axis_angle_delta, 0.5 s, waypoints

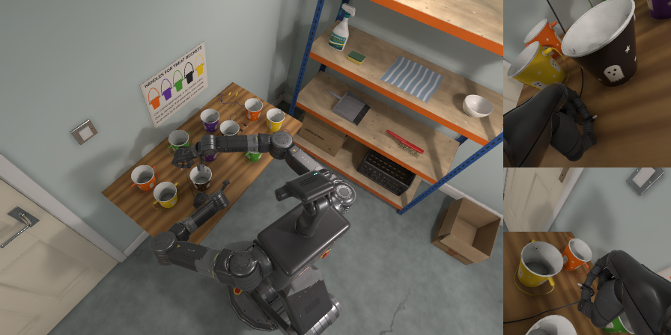R 600 159 984, 11 13 -98, 63 76 17, 0, tips 18 36 106, 19 54 108, 6 45 63, -11 43 56, -22 42 51. L 457 140 798, 3 -5 -100, -88 -47 0, 0, tips 18 -35 106, 19 -54 108, 6 -44 68, -10 -41 61, -21 -40 55. Base. Camera -107 375 2143, 38 -36 -85, -60 -80 7

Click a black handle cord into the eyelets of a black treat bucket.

right position: 0.2 -1.0 1.0; rotation: 0.79 0.03 -0.61 1.2; thumb: 0.1 1.3 -0.6; index: 0.3 -1.5 -1.2; middle: 0.0 0.0 0.0; ring: 0.0 0.0 0.0; little: 0.0 0.0 0.0
left position: -0.2 0.4 3.5; rotation: -0.18 -0.08 -0.98 0.3; thumb: 0.1 -1.4 -0.7; index: 0.3 1.4 -0.9; middle: 0.0 -0.1 -0.5; ring: 0.0 -0.1 -0.4; little: 0.0 -0.1 -0.4
base: 0.0 0.0 0.0
